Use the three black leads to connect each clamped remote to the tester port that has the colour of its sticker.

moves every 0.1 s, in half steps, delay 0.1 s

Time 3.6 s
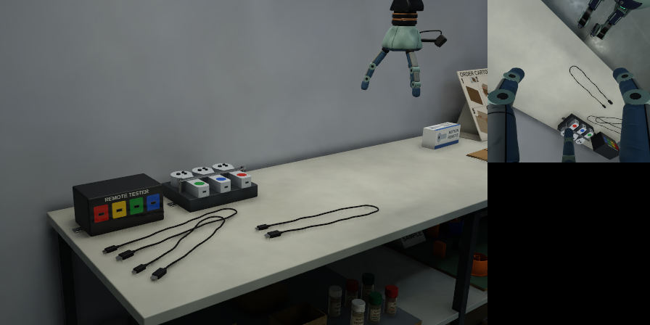C516 R598548587500600501430501429142t500418647i571541647m429541647e647473516

hold
B500501500
B500503499
B501506498
B501509498
B501513498
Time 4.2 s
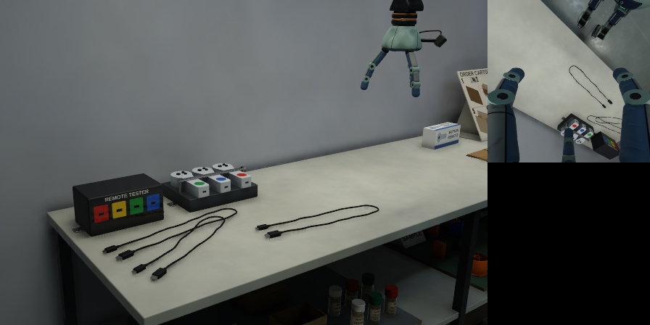C516 R597548587500600500430500429142t500418647i571541647m429541647e646473515

B501516497
B502518496
B502520495
B502523494
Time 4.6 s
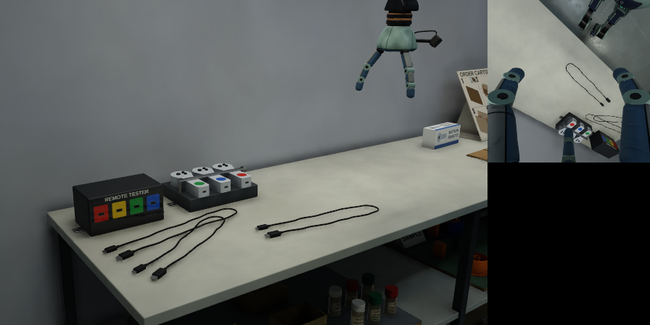C516 R593548583500600501429500430142t500418647i571541647m429541647e641473511

B502526494
B503528494
B503531493
B503532493
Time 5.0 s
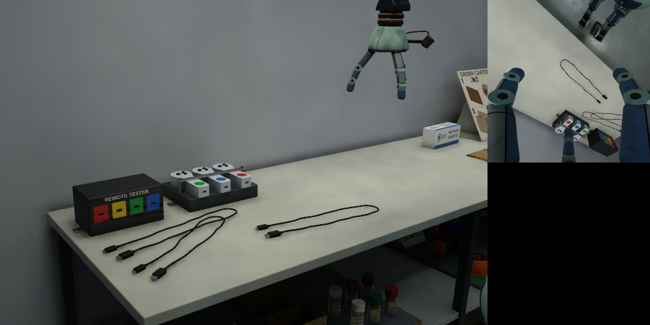C516 R586548577500600500428500431142t500418647i571541647m429541647e633473504

B503533492
B503535492
B503536492
B504538491
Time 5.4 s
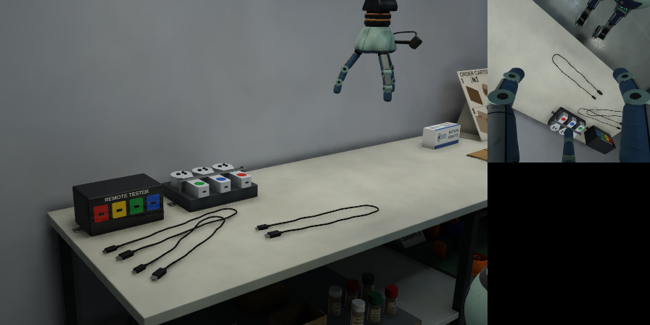C516 R576548569500600500426500433142t500418647i571541647m429541647e621473496

B504539491
B504539491
B504539491
B504539491
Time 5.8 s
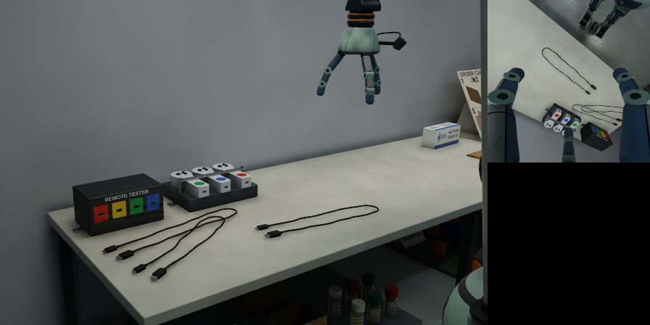C516 R564548560500600500424500435142t500418647i571541647m429541647e608473486

B504538491
B503538491
B503538492
B503536492
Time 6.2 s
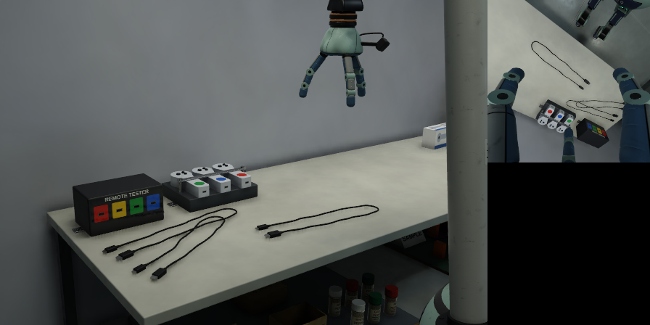C516 R553549552500600500422500437142t500418647i571541647m429541647e594473476

B504535492
B504534492
B503532492
B503530493
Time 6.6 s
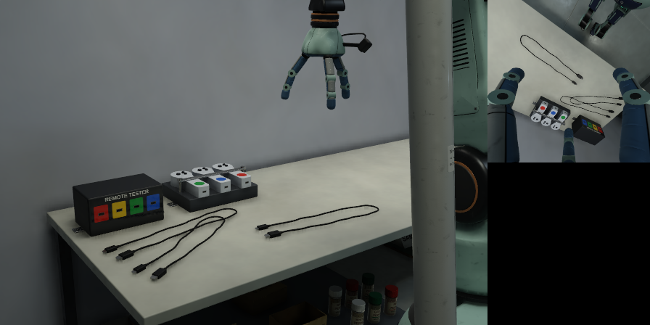C516 R542548545500600500421500439142t500418647i571541647m429541647e581473468

B503529494
B502526494
B502523494
B502521495
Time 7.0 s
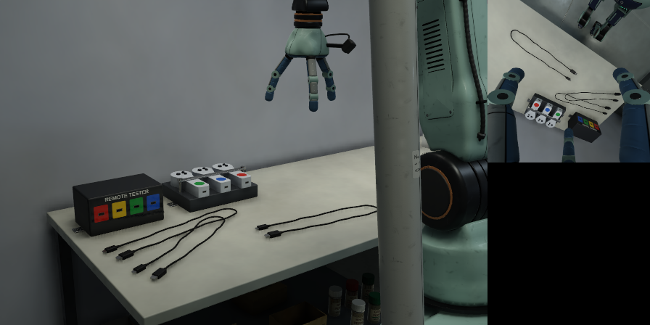C516 R533549539500600500420501440142t500418647i571541647m429541647e571473461

B502519496
B501516497
B501513497
B501510498
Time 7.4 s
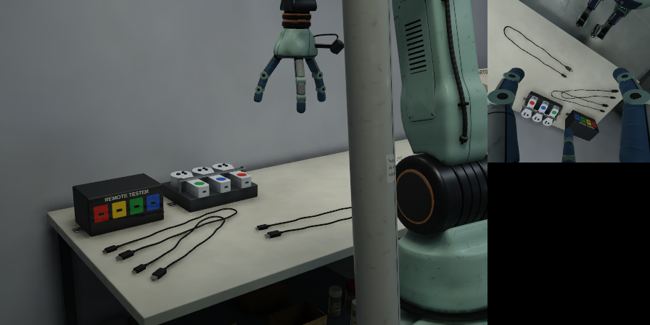C516 R527549535500600500419501441142t500418647i571541647m429541647e564473457

B501506498
B500503499
hold
hold
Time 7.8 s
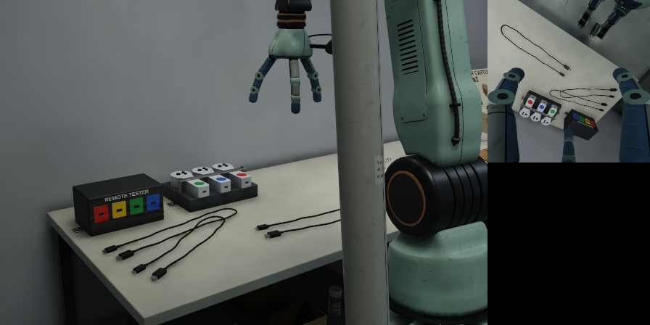C516 R525549534500600500419501442142t500418647i571541647m429541647e561473455

hold
hold
Rt500504500i496498500m504498500
Rt500508501i490494502m510494502
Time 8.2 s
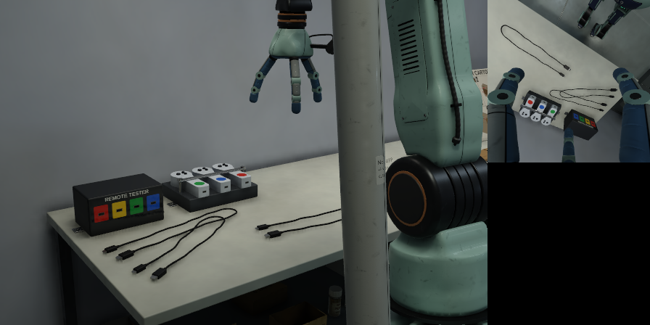C516 R525548534500600500419500442142t500418647i571541647m429541647e561473455

Rt500531507i473485506m527485506
Rt500539506i473485504m527485504
Rt500541502i473485502m527485502
Rt500544492i474485498m526485498
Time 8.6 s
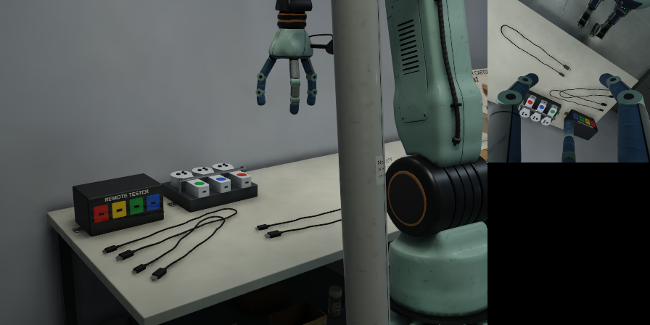C516 R525548534500600500419500442096t500446653i549529652m451529652e561473455

Rt500544483i477487496m523487496
Rt500541474i484490495m516490495
Rt500534467
Rt500526470
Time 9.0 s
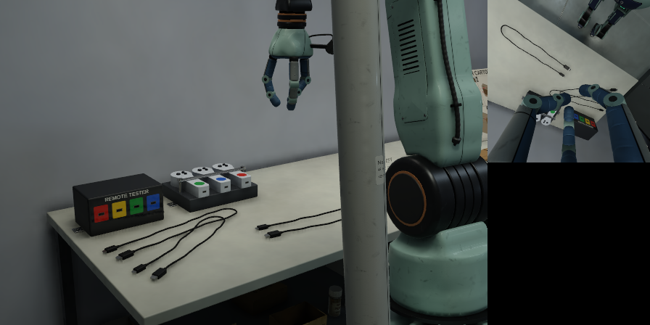C516 R525548534500600500419500442018t500502637i521513648m479513648e561473455

Rt500516480
Rt500507487
R498502499
R484512496
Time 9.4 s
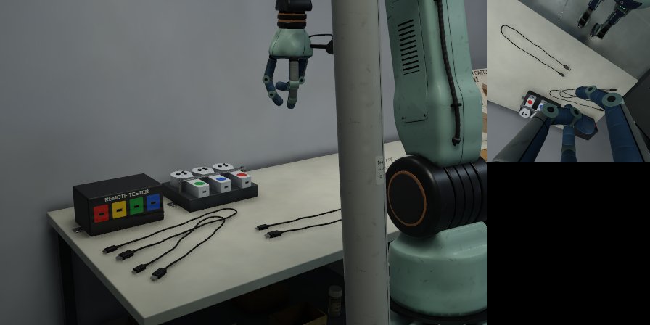C516 R525548534500600500419500442031t500528606i518510647m482510646e561473455

R465524494t500500498
R446536491500498500500
R431548490
R417558487500498500500
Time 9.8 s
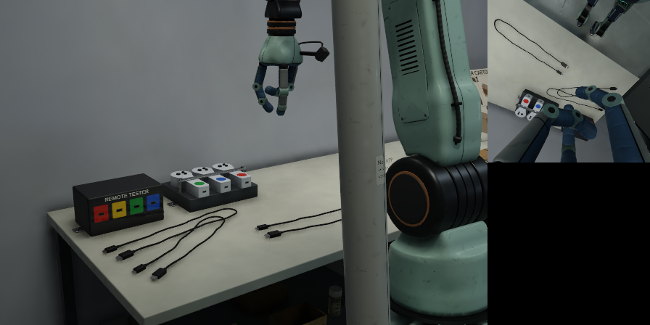C516 R518553532500600500419501441031t500528602i518510646m482510646e559474457

R410564484500498500500t500500501
R404566481499496502500
R405566484499496502500
R407566484501496503500
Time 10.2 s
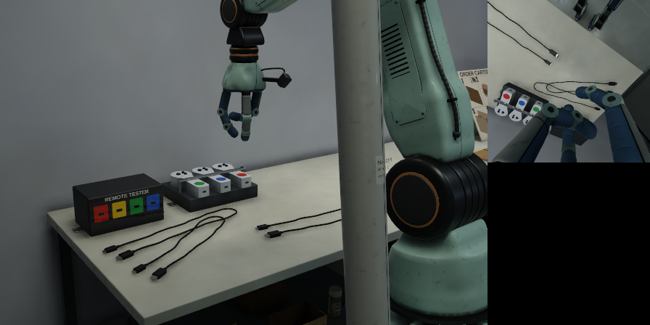C516 R498567528501600500420501440031t500528602i518510646m482510646e551478465

R407566484501494503500
R407564484499494502500
R407566484500494500500
R407566484502492501500
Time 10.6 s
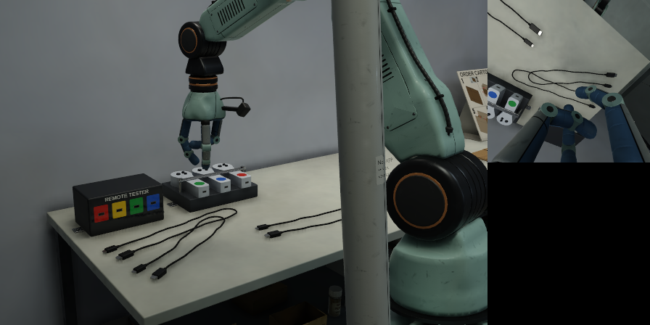C516 R477582525501600500423501437031t500528603i518510646m482510646e537485472

R405570484501492503500
R407568484499492502500
R406568486499492502500
R406570486501492503500
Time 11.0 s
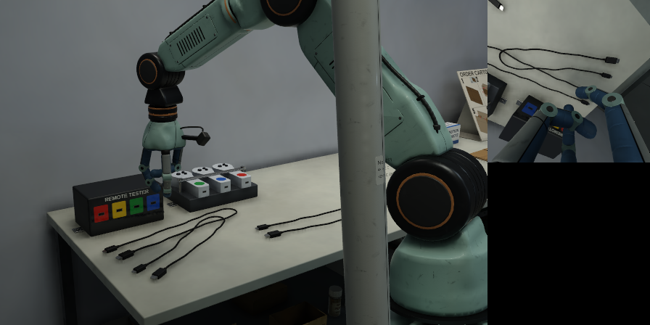C516 R457596521501600500427501432031t500528603i518510646m482510646e522497477

R407570484501492503500
R418564485499492502500
R428558488499492502500
R444546492
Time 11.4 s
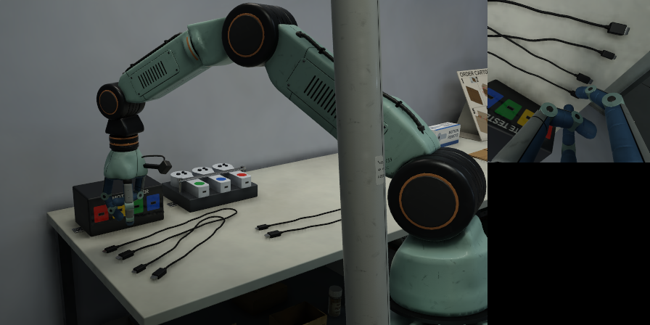C516 R437611517501600500431501428031t500528603i518510646m482510646e507514480

R462534494
R481518497
hold
hold
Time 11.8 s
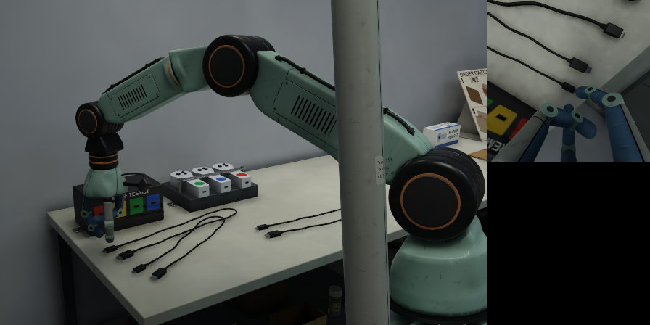C516 R428619516501600500432500426031t500528603i518510646m482510646e500524480

hold
hold
hold
R502502501
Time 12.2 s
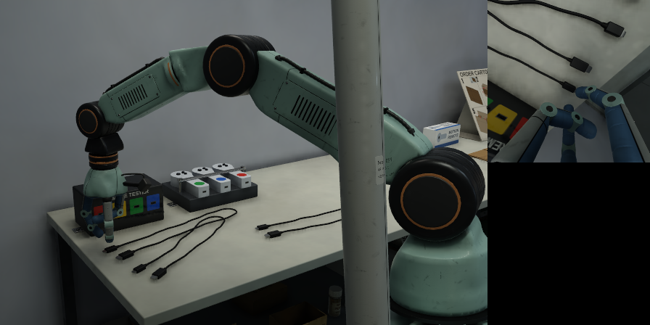C516 R428619516500600500432500427031t500528603i518510646m482510646e500524480

R504504504
R506506505
R506506505
R506508505
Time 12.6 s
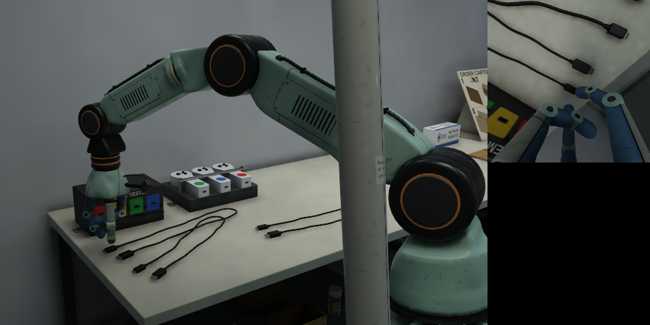C516 R429620517500600500432500427031t500528603i518510646m482510646e501524480

R506508505
R506508505
R505508503
R504510502502502501500
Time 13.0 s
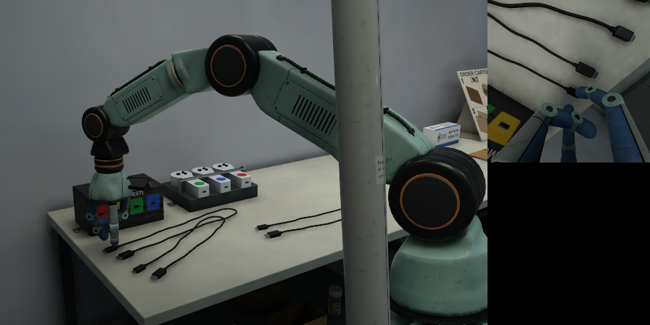C516 R430622518500600500432500426031t500528603i518510646m482510646e501524481

R503510504
R503510504500500500500
R504510502
R502510501
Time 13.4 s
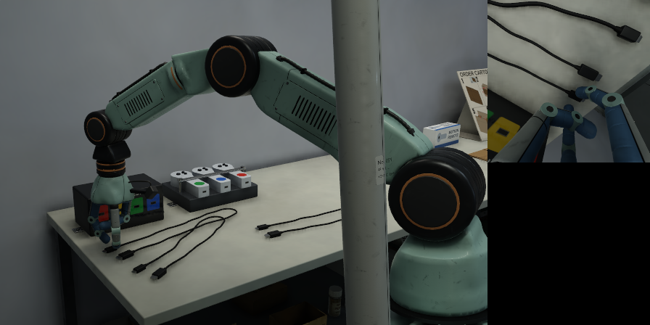C516 R431624518500600500432500427031t500528603i518510646m482510646e501524481

R502510501
R500508500
R500506500
R500506500
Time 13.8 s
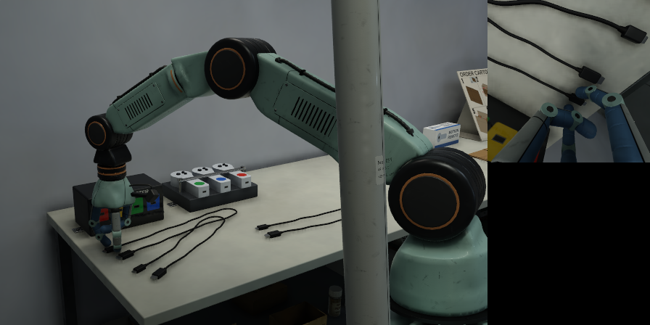C516 R431626518500600500432500427031t500528603i518510646m482510646e501525482

R500506500
R500506500
R500500500
Ri499501501m500501501
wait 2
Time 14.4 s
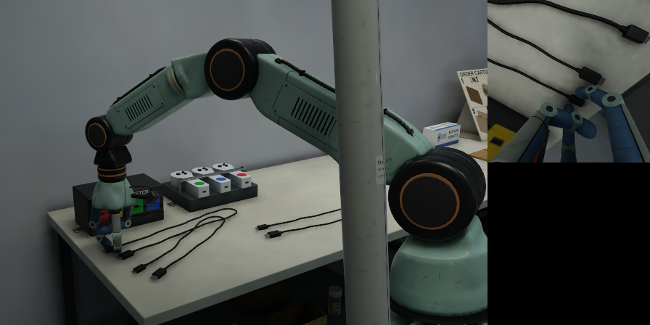C516 R431626519500600500432500427031t500528603i518510647m482510647e501526482

hold
Ri500501499
Ri501501499
R500500500m500501499
Ri501500500
R500498500
hold
Rm500499501
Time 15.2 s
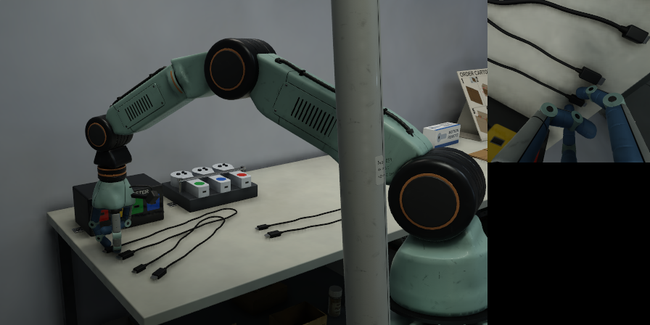C516 R431626518500600500432500427031t500528603i519511646m482511646e501526482

hold
hold
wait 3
Ri493496501m506496500
Ri490494501m509495500
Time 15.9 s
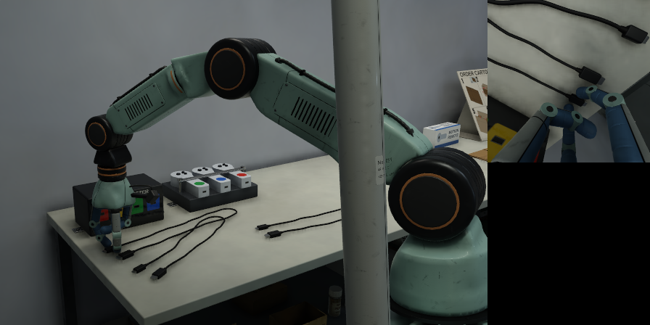C516 R431626518500600500432500427031t500528603i519511646m482510647e501526482

Ri491494500
Ri494496499
Ri491495497m509496498
Ri487495495m512496496
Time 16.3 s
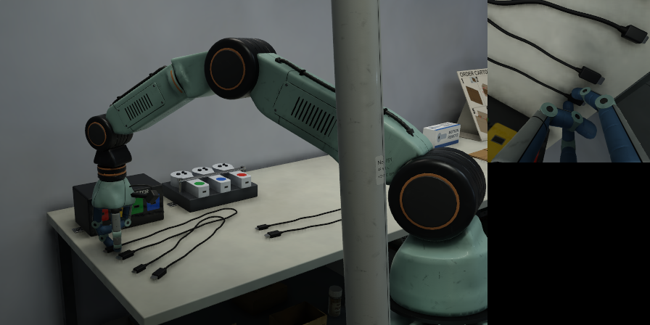C516 R431626518500600500432500427022t500528603i513506648m487506648e501525482

Ri484494493m516495493
Ri481496491m518496491
Ri479497489m520497489
Ri477499488m521499489
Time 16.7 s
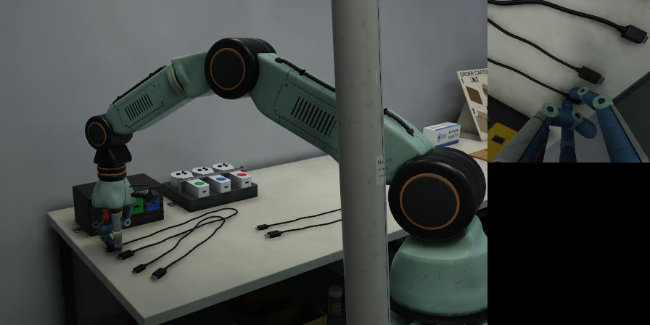C516 R431626518500600500432500427019t500528603i512503648m488504648e501525482

hold
hold
R500496500
R500490500
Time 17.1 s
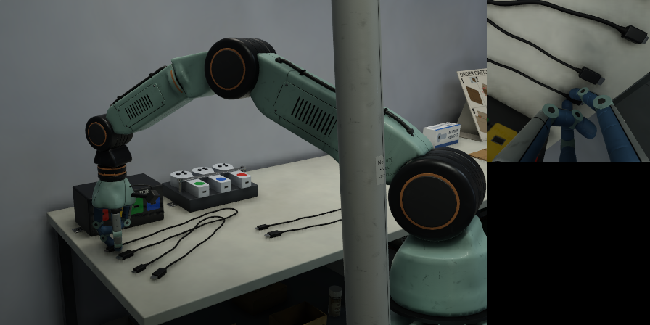C516 R431626518500600500432500427019t500528603i511504648m488504648e501525482

R500482500
R500478500
R500478500
R500478500
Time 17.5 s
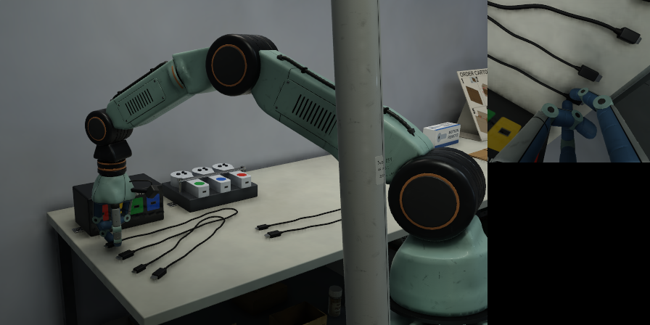C516 R431623519500600500432500427019t500528603i511504648m488504648e502524481

R500482500
R500488500
R500494500
hold
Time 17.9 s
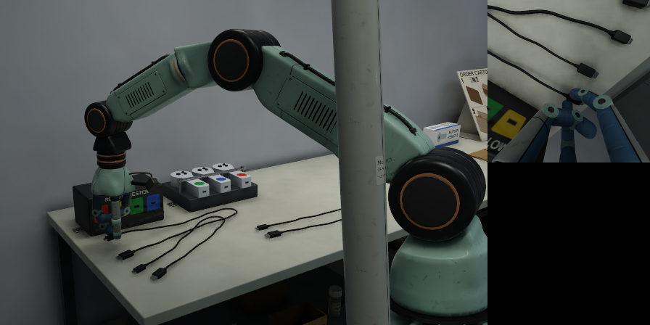C516 R431619519500600500432500427019t500528603i511504648m488504648e502522481

hold
R511488510500504500500
R524478519500510500500
R536474527500522500500
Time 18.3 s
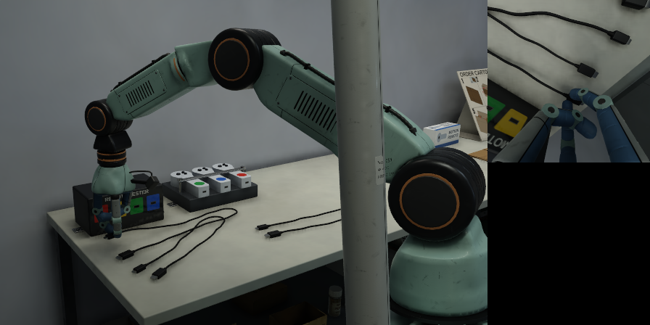C516 R432618519500600500431500428019t500528603i511504648m488504648e503521481

R545474531500534500500
R552478535500542500500
R554482534499546497500
R554484534499548497500
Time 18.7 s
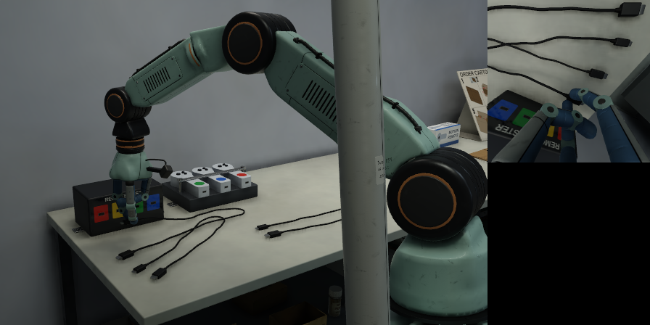C516 R442612526499600500416500446019t500528603i511504648m488504648e509514483

R553488533500548500500
R551492532500546500500
R550492534501548498500
R548494533501548498500
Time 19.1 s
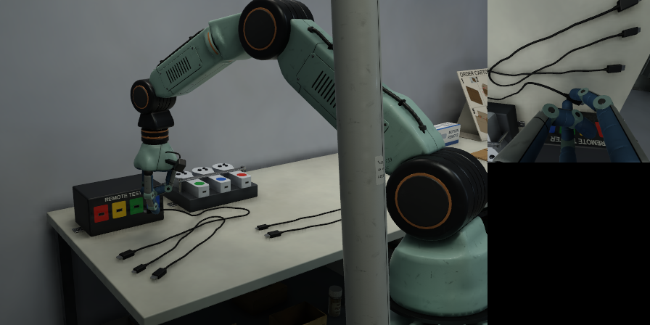C516 R454609533500600500402500480019t500528603i511504648m488504648e516509486

R548496533501548498500
R547498535500548500500
R547498535500548500500
R545498534501546498500
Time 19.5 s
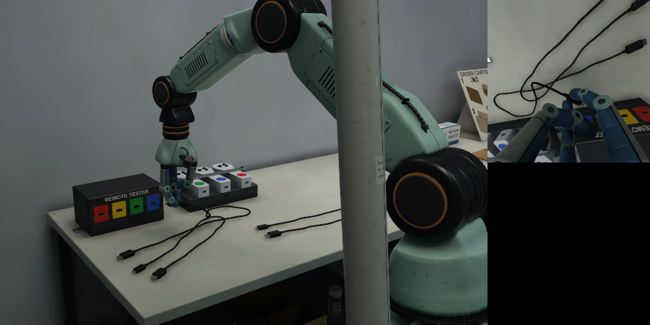C516 R464609541500600500401500517019t500528603i511504648m488504648e521506489

R545502536501546498500
R543504540500548500500
R542504541500548500500
R540506545500548500500
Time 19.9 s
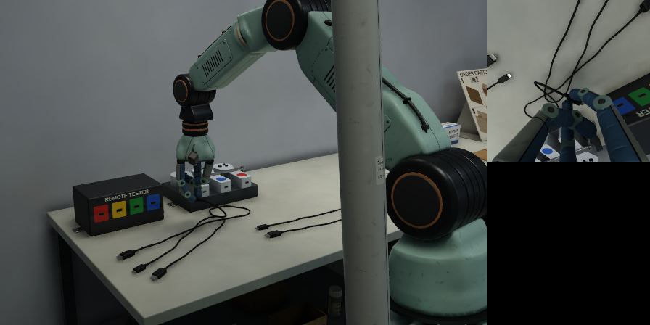C516 R474609549500600500414500551019t500528603i511504648m488504648e526506492

R536510548500548500500
R529512553501540498500
R522516558501532498500
R509518554502520501500
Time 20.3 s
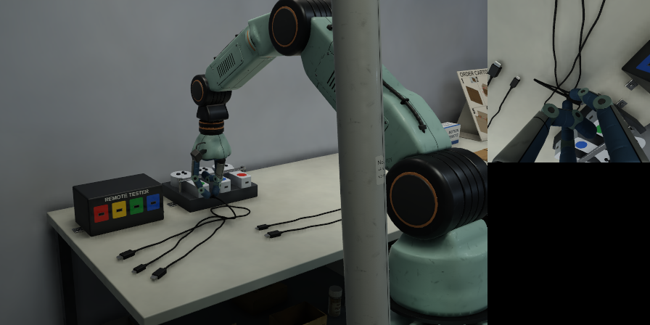C516 R482611560501600500436501577019t500528603i511504648m488504648e529509498

R495518540
R494510521
hold
hold
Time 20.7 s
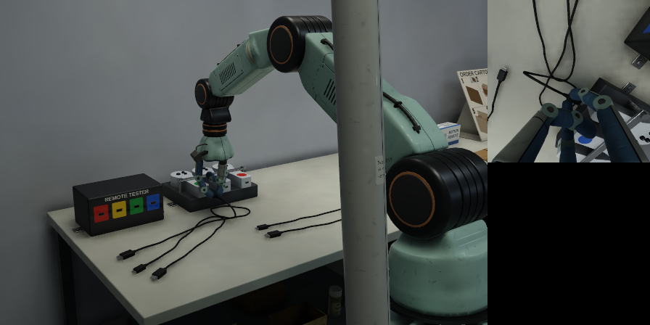C516 R483614569500600500444500583019t500528603i511504648m488504648e528517503

R500500500
hold
R497500501
R495500502503498499500
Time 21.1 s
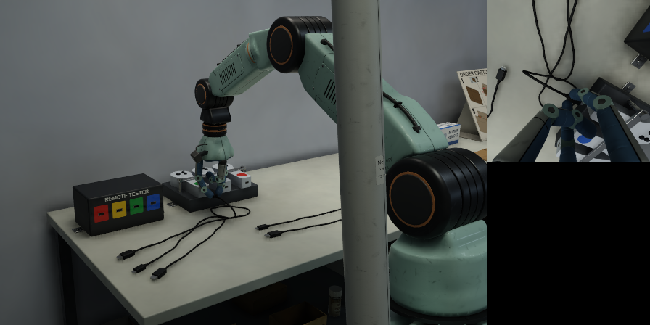C516 R483614569500600500444500583019t500528603i511504648m488504648e528517503

R492500503506498501500
R492502503509498500500
R491500504507496499500
R491500504504498500500
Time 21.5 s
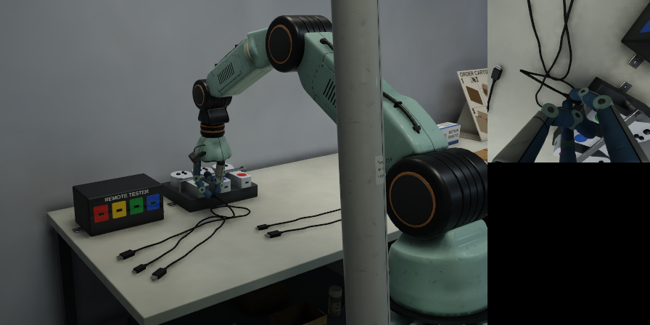C516 R481614570500600504443497582019t500528603i511504648m488504648e527516502

R493500505
R496500504
R498500504
hold
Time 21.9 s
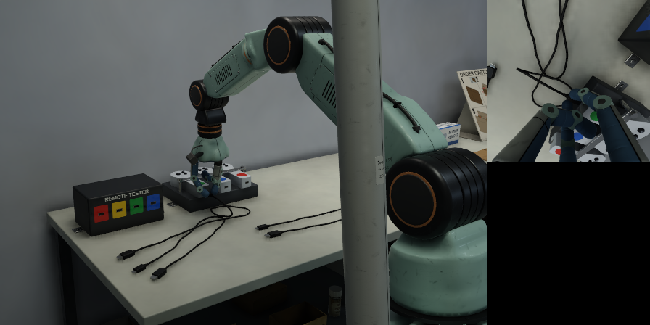C516 R480614571500600506442495581019t500528603i511504648m488504648e527517502

hold
hold
R501502503
R500500504
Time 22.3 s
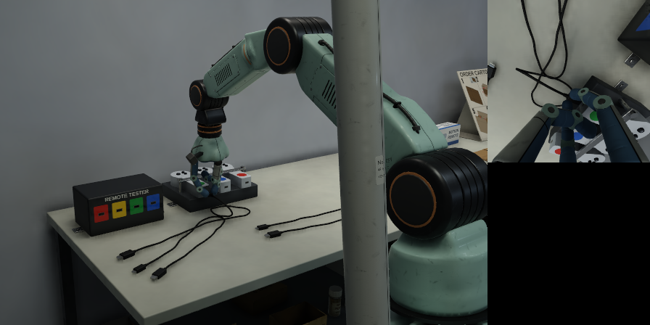C516 R480614571500600506442495581019t500528603i511504648m488504648e527517502

R498500504
R496502504
R495504506
R495504509
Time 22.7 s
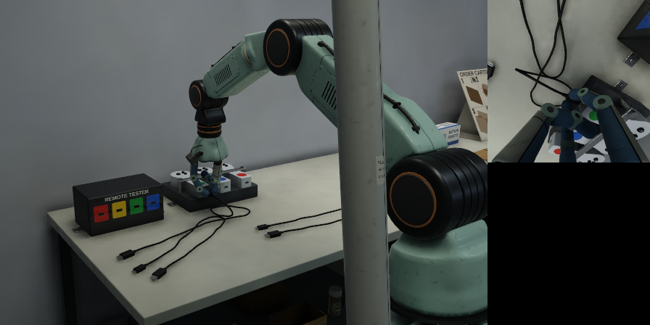C516 R479614571500600506442495581019t500528603i510503647m487503648e526518503

R495504509
R494502508
R494502508
R494500508
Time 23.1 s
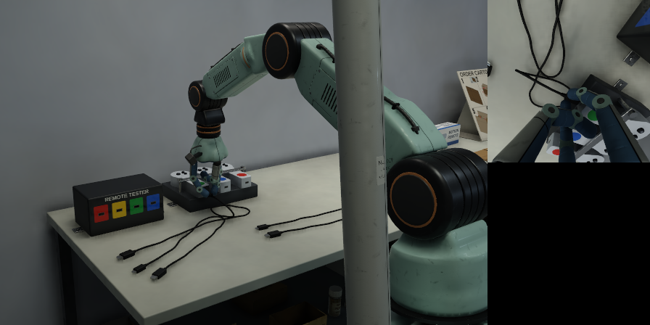C516 R479615572501600506442496581018t500528603i510500646m487501647e526520504

R495498506
R495504506
R495508506
R496502504
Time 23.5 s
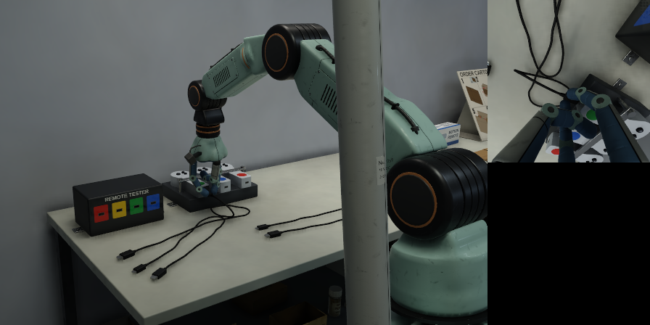C516 R478615573501600506442496581018t500528603i510500646m487500647e526520504

R497496505
R497502505
R496510504
R496502504
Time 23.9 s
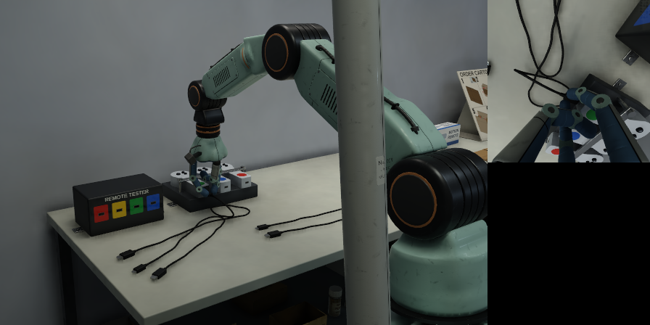C516 R478615573501600506442495581018t500528603i510500646m487500647e526520504

R496494507t500500499i498510501m508509499
R496500507i497515501m512513498
R496510504i495519501m515515497
R496504503i493515499m514511496
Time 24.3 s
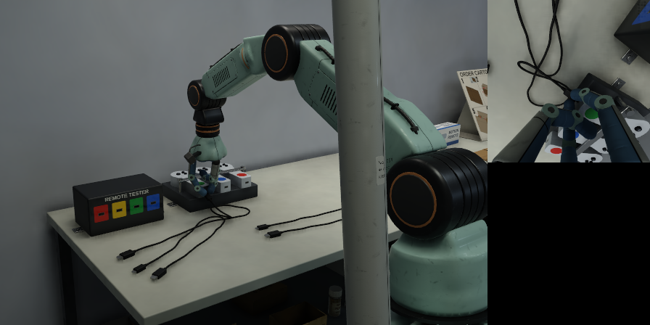C516 R478615573501600506442495581020t500528602i511507648m491508647e526520504

R496492503t500500501i490510498m514507495
R496500504i487504496m513501494
R496510504
hold
